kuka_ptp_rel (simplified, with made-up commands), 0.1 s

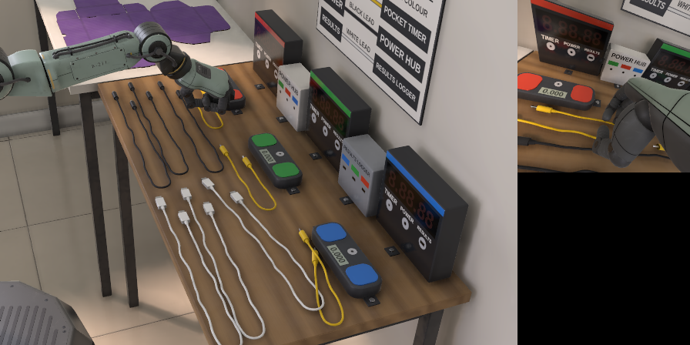R joints -21 6 92 2 -58 24, 592 246 813, -1 29 -96, 100 4 0, 4, tips 23 39 127, 25 70 129, 8 53 89, -14 48 79. Torso joints 701. Base. Camera 594 -1293 1702, 7 82 -57, 100 -5 4

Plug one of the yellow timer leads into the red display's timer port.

PTP_REL {A1 -0.24, A2 0.61, A3 -1.19, A4 -0.18, A5 0.56, A6 0.26}
GRIP(6.6)
SET_middle({middle_x 0.0, middle_y 1.0, middle_z 0.2})
